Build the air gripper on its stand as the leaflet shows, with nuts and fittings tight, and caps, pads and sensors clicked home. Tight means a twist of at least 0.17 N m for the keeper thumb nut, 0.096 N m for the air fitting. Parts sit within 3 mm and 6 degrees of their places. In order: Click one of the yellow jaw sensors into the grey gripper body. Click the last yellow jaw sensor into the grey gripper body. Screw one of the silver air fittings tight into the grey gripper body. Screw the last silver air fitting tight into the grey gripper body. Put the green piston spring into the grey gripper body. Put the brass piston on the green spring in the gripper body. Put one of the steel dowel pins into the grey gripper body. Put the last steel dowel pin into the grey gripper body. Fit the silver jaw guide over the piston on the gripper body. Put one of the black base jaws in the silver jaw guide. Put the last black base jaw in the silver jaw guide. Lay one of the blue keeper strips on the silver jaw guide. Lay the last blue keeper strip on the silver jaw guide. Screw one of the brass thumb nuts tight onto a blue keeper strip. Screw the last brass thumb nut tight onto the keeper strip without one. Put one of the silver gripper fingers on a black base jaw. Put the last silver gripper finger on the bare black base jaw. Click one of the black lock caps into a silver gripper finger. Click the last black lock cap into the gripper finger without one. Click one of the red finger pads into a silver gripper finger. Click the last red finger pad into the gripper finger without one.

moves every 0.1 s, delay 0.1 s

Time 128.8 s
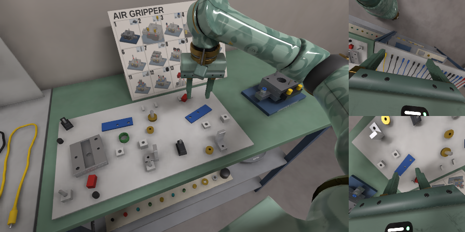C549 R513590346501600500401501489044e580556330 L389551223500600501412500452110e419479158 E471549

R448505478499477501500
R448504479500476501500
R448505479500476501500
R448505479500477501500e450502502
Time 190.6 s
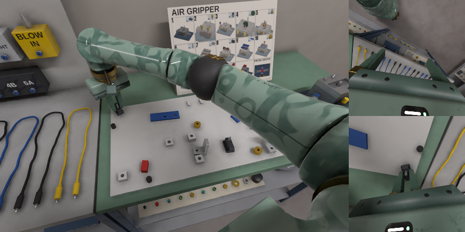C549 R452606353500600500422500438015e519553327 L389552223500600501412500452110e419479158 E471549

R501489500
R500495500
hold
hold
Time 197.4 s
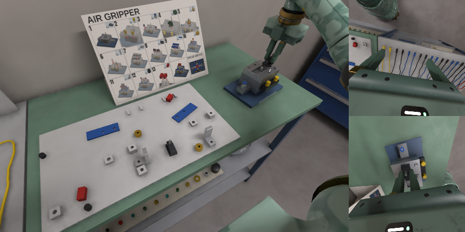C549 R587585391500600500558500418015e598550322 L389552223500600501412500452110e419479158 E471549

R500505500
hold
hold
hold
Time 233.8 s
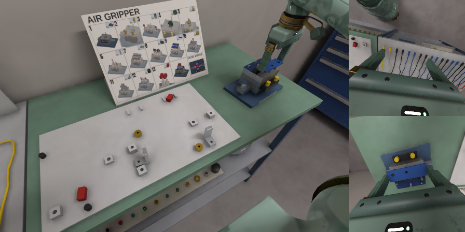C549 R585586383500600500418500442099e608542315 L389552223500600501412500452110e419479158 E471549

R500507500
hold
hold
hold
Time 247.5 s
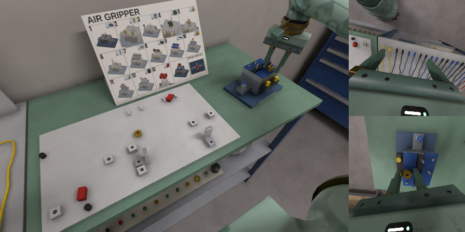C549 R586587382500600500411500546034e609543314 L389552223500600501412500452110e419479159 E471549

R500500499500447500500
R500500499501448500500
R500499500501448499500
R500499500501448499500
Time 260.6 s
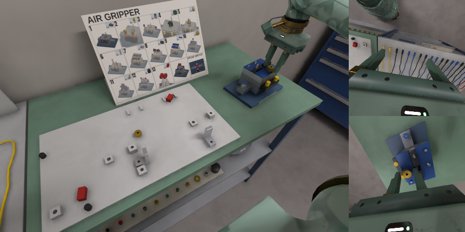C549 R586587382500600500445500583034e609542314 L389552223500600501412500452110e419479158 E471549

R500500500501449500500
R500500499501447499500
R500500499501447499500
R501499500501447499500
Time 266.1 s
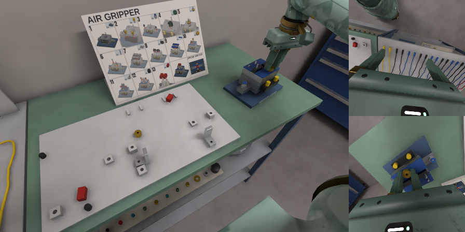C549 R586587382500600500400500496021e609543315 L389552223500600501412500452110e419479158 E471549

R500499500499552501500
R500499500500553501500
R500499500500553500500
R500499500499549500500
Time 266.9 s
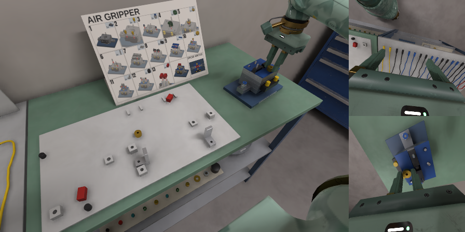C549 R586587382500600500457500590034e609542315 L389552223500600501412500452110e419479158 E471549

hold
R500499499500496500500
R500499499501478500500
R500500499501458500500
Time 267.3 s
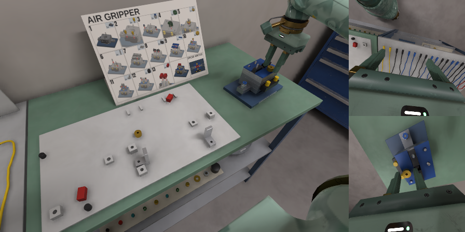C549 R586587382500600500451500587034e609542314 L389552223500600501412500452110e419479158 E471549

R500500500501449500500
R500499500500448500500
R500500500501447499500
R500500500501447499500
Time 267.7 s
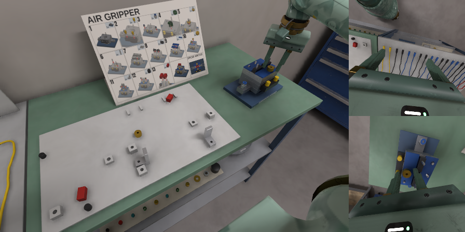C549 R586587382500600500405500532034e609543314 L389552223500600501412500452110e419479158 E471549

R501500499501447500500
R500499499501447500500
R500499499501447499500
R500500500501447499500
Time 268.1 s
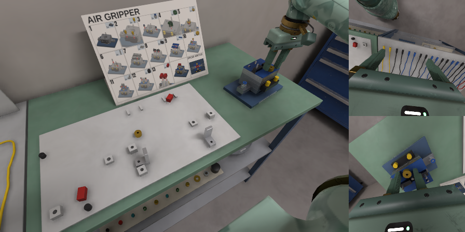C549 R586587382500600500411500455034e609544314 L389552223500600501412500452110e419479158 E471549

R500500500501447499500
R500499500501447500500
R500499500501448500500
R501500499501448499500
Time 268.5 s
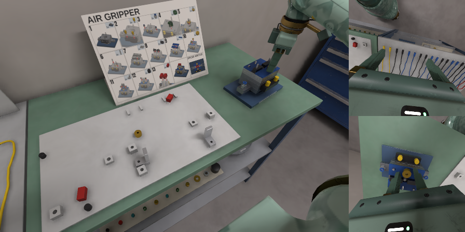C549 R586587382500600500469500405034e608546315 L389552223500600501412500452110e419479158 E471549

R500500499501447499500
R500500500501447499500
R500500500501447500500e499501501
R500500500501448500500
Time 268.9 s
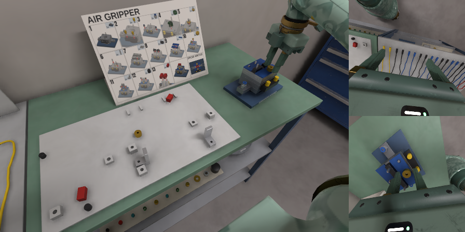C549 R586587382500600500545500411034e608547315 L389552223500600501412500452110e419479158 E471549

R501499500501448499500
R500500499501448499500
R500500499501447500500
R500499500501447500500
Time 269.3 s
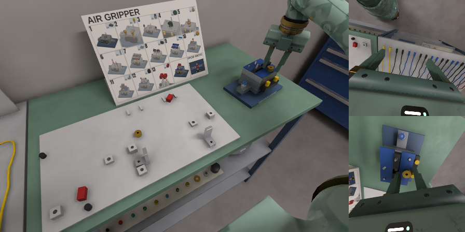C549 R586587382500600500595500469034e608549315 L389552223500600501412500452110e418479158 E471549

R500499500501447500500
R500500500501451500500
R500500500501469500500
R500500499500489499500
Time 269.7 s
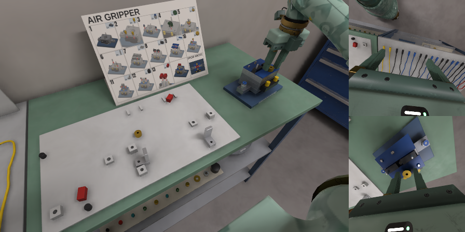C549 R586587382500600500592500540034e607551315 L389552223500600501412500452110e418479158 E471549

R500499499
R500499500
hold
hold
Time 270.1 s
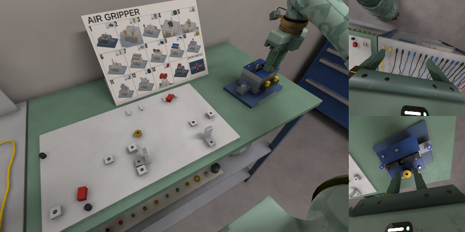C549 R586587382500600500590500544034e606551316 L389552223500600501412500452110e418479159 E471549

hold
R500500499500500500466
hold
hold
R500499500
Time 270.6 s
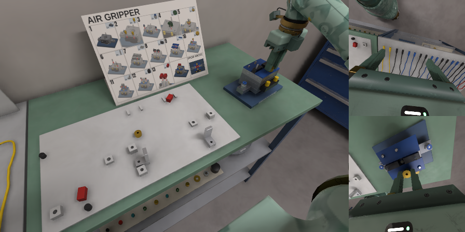C549 R586587382500600500590500544021e606551316 L389552223500600501412500452110e418479159 E471549

R500499500500512501500
R500499500500533501500
R500499500500547500500
R500499500499552500500
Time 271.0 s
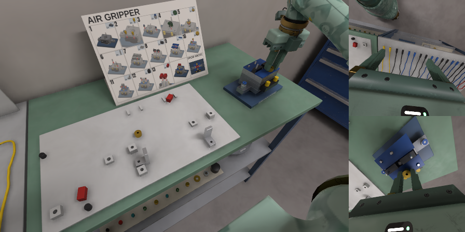C549 R586587382500600500600500495021e607550315 L389552223500600501412500452110e418479159 E471549

R500499500499553501500
R500499500499553501500
R501499500499553501500
R501499500499553501500
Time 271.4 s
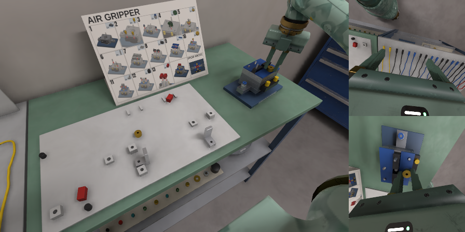C549 R586587382500600500573500432021e608547315 L389552223500600501412500452110e418479159 E471549

R501499500499552500500
R501499500499553500500
R501499500499553500500
R501499500499553500500
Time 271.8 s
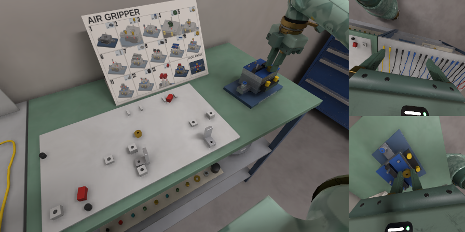C549 R586587382500600500504500400021e609546315 L389552223500600501412500452110e419479159 E471549

R501499500499553500500
R501499500499553500500
R501499499499553501500
R501499499499553501500
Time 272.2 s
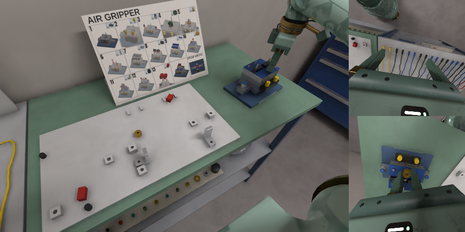C549 R586587382500600501432501427021e609544314 L389552223500600501412500452110e419479158 E471549

R501499499498553501500
R500499499498552501500
R500499499499553501500
R500499499499552501500
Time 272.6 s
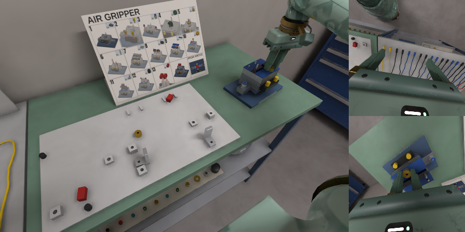C549 R586587382500600500400500496021e609543314 L389552223500600501412500452110e418479158 E471549

R500499499499553501500
R500499499499553501500
R500499499499553501500
R500499499499553501500
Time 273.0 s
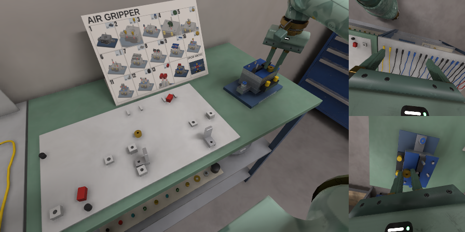C549 R586587382500600500427500568021e609542314 L389552223500600501412500452110e418479158 E471549

R500499499499541501500
R500498499499520500500
R500498499500505500513
hold
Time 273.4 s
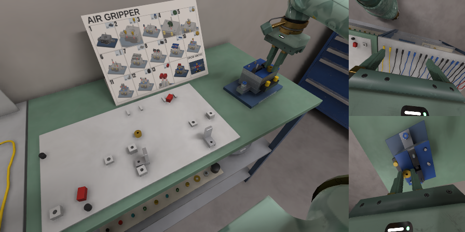C549 R586587382500600500457500590034e609542314 L389552223500600501412500452110e418479158 E471549

R500499499
hold
R500501500500488500500
R500500500500467500500
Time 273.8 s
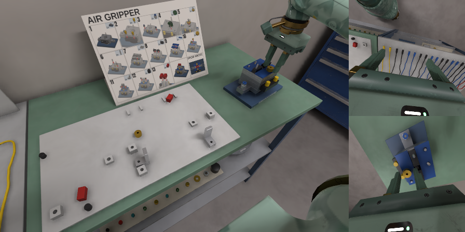C549 R586587382500600500451500587034e609542314 L389552223500600501412500452110e418479158 E471549

R500499500501453500500
R500499500501448500500
R500500500501447499500
R500500500501447499500
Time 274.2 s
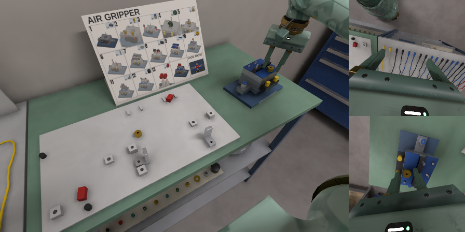C549 R586587382500600500405500532034e609543314 L389552223500600501412500452110e418479159 E471549

R500500499501447499500
R500499499501447500500
R500499499501447500500
R500500500501447499500
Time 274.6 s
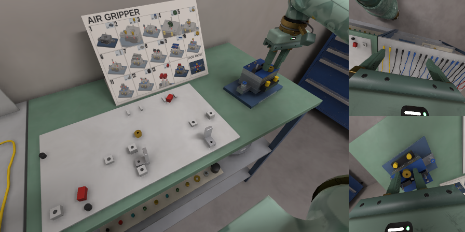C549 R586587382499600500411500454034e609544314 L389552223500600501412500452110e418479159 E471549

R500500500501448499500
R500499500501447499500
R501500500501447499500
R501500500501447500500
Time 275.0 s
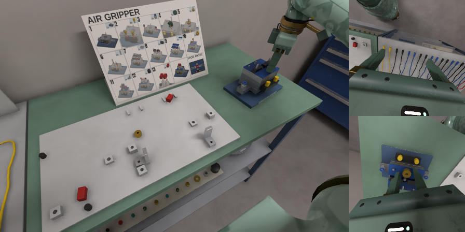C549 R586587382500600500469500405034e608546315 L389552223500600501412500452110e418479159 E471549

R500500499501447500500
R500499499501448499500
R500499500501459499500e500499500
R500500500500480500500
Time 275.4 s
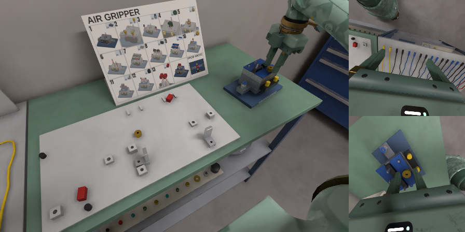C549 R586587382500600500540500408034e608547315 L389552223500600501412500452110e418479159 E471549

hold
R500500499500500500500
hold
hold
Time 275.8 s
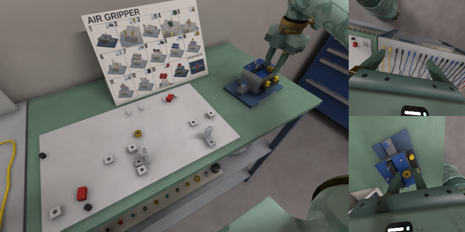C549 R586587382500600500544500410034e608546315 L389552223500600501412500452110e419479159 E471549

R500499500500500500466
hold
hold
hold
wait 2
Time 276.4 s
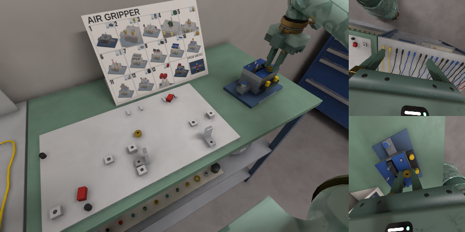C549 R586587382500600500544500410021e608546315 L389552223500600501412500452110e419479158 E471549

R500500500500504500500
R500500500500521500500
R500499500500540500500
R500499500499549500500
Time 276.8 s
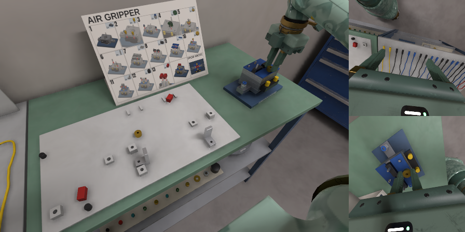C549 R586587382500600500515500401021e608546315 L389552223500600501412500452110e419479159 E471549

R500499500499551501500
R500499500499551501500
R500499500499551501500
R500499499499551501500
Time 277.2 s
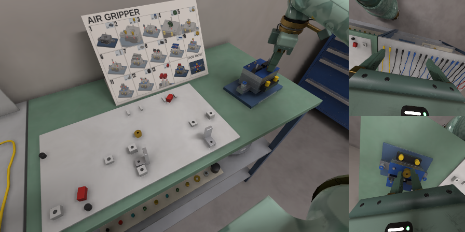C549 R586587382500600500442500418021e609544315 L389552223500600501412500452110e418479159 E471549

R500499499499551501500
R500499500499551501500
R500499500499551501500
R500499500499551501500
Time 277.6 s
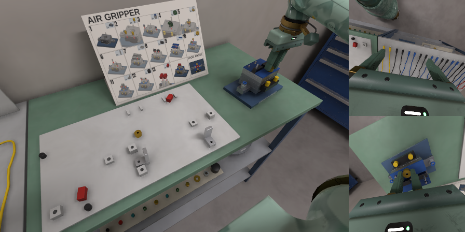C549 R586587382500600500402500480021e609543314 L389552223500600501412500452110e419479159 E471549

R500499500499551501500
R500499499499551501500
R500499499499548501500
R500499500499531500500
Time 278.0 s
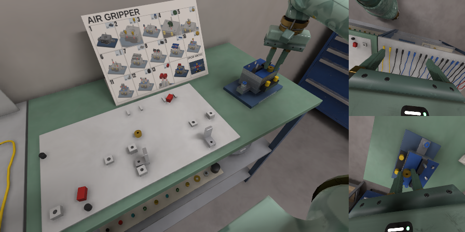C549 R586587382500600500414500551023e609542314 L389552223500600501412500452110e419479158 E471549

R500500500500512500500
hold
hold
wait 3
R500500500500515500500
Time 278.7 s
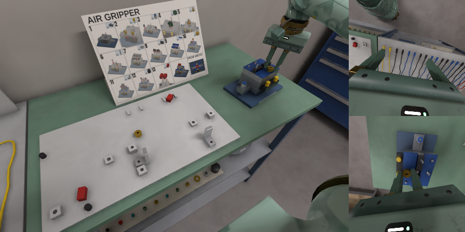C549 R586587382500600500420500559022e609542314 L389552223500600501412500452110e419479159 E471549

R500500500499527500500
R500499500500520500500
R500499500500507501500
hold
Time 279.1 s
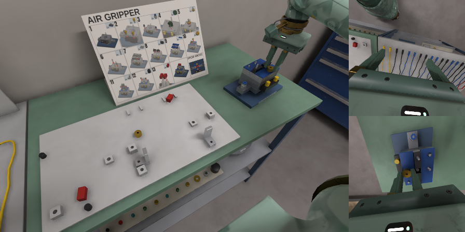C549 R586587382500600500438500578021e609542314 L389552223500600501412500452110e418479158 E471549

R500499499500500500500
hold
hold
hold
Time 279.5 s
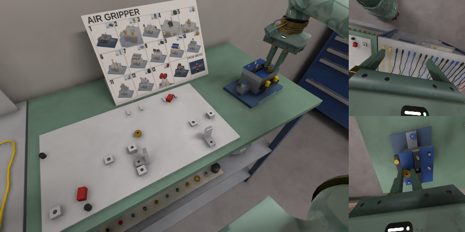C549 R586587382500600500438500579021e609542314 L389552223500600501412500452110e418479158 E471549

R500499500500499500513
hold
R500500499500500500500
R500500499
R500493499
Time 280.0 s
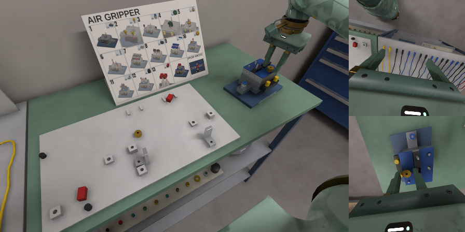C549 R586587382500600500438500578034e609542314 L389552223500600501412500452110e419479159 E471549

R499481499500499500500
R491476495500496500504
R478478489500491500500
R466487484500486500500
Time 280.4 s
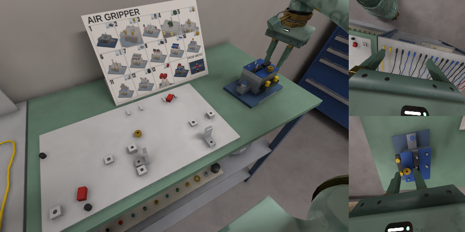C549 R583580381500600500435500576038e609540315 L389552223500600501412500452110e418479159 E471549

R458498480500483500500
R454505478500481500500
R455508478500481500500
R454509478499481500500
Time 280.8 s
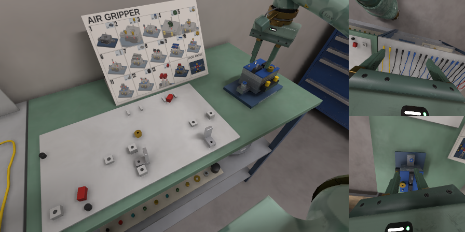C549 R565579372500600501418500557038e607541316 L389552223500600501412500452110e418479159 E471549

R454509478499482500500
R454509478499481500500
R454508478500481500500
R454508478500481500500
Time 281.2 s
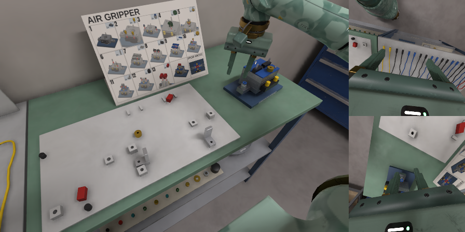C549 R543583362501600500404500529038e601544321 L389552223500600501412500452110e419479159 E471549

R454508478500481501500
R454508478500482501500
R455508478500482500500
R455507479500481500500
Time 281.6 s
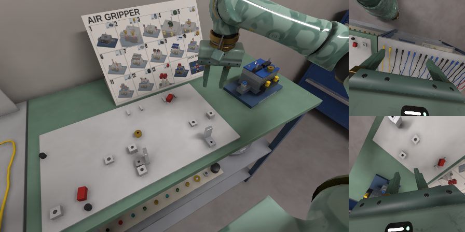C549 R523587353500600501400500501038e589547328 L389552223500600501412500452110e419479159 E471549

R454508479500481500500
R454508478500482500500
R455508478499482500500e460512510
R455507478499481501500e459514508
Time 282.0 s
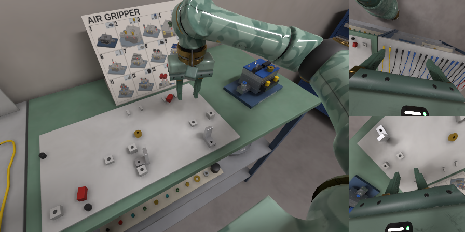C549 R504591344501600500404501474038e573551334 L389552223500600501412500452110e419479159 E471549

R454508478500481501500e457513505
R454508478501481500500e456511503
R455507479500482500500e456510500
R458511480500483501500e459513497
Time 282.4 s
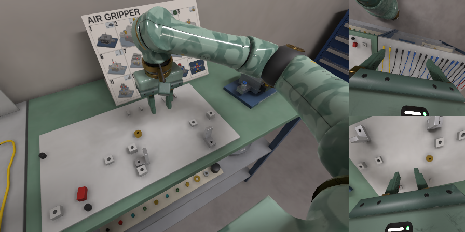C549 R484594334501600500415501448038e554555335 L389552223500600501412500452110e419479159 E471549

R464516483500485501500e465517493
R475520487500489501500e475520492
R488521494e489520492
R496517499501499501500
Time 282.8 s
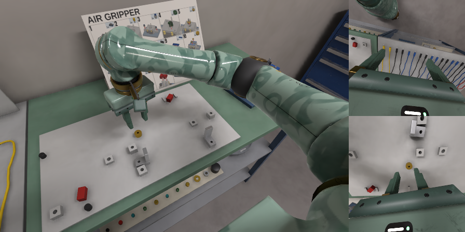C549 R473601329500600500424500435038e543563332 L389552223500600501412500452110e419479159 E471549

R500508500
R501502500500500500500
hold
hold
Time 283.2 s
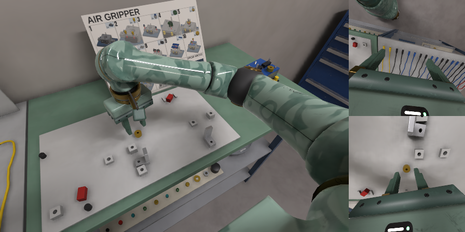C549 R472604329500600500424500435038e543565331 L389552223500600501412500452110e419479158 E471549

hold
hold
R500508499500499500500
R501517499500498500500
R501519499
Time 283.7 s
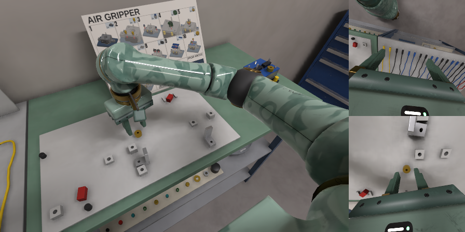C549 R472608329500600500425500434038e543567330 L389552223500600501412500452110e419479159 E471549

R500514500
R500508500
R501502500501499500462
hold
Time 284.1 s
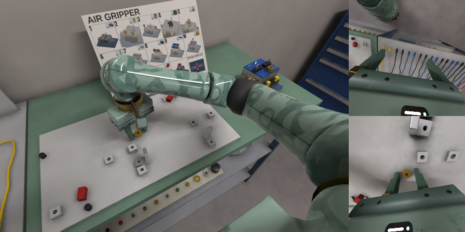C549 R473612329500600500426500433027e543570329 L389552223500600501412500452110e419479158 E471549

R500500500500500500500
R500500500
hold
hold
R501498500500499500500
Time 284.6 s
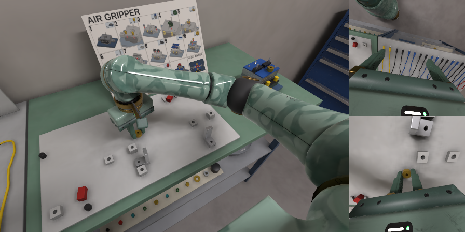C549 R473612329500600500426500433022e543570329 L389552223500600501412500452110e419479159 E471549

R507492503500495500500
R515485509500489500500
R527483517500479500500e524496504
R538484523500470500500e533499502
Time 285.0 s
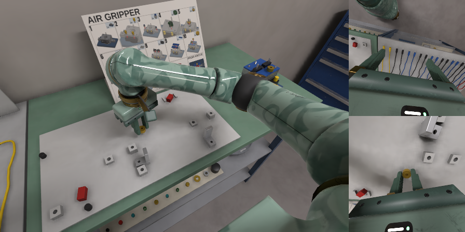C549 R479607333500600500439500421022e549568331 L389552223500600501412501452110e419479159 E471549

R544485526500466500500e537499501
R544485527500466500500
R544486528501465499500e537491500
R545486528501465499500e536489499
